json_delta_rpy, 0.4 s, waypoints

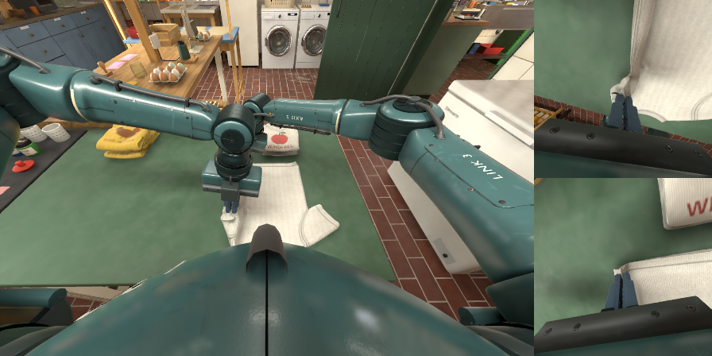R 549 88 49, 13 31 -94, 1 -95 -31, 3. L 327 84 102, -10 17 -98, -4 -99 -16, 4. Base. Head 0 50. Camera 106 0 473, 64 0 -77, 0 -100 0

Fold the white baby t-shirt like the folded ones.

{"right": {"position": {"x": 0.5, "y": -10.6, "z": 2.2}, "rotation": {"roll": 4.6, "pitch": 1.8, "yaw": 0.6}, "grip": 0.05}, "left": {"position": {"x": -0.2, "y": -30.7, "z": -3.7}, "rotation": {"roll": 4.4, "pitch": -1.3, "yaw": 11.8}, "grip": 0.00}, "base": {"forward": -0.1, "left": 0.0, "turn_left": 0.0}}
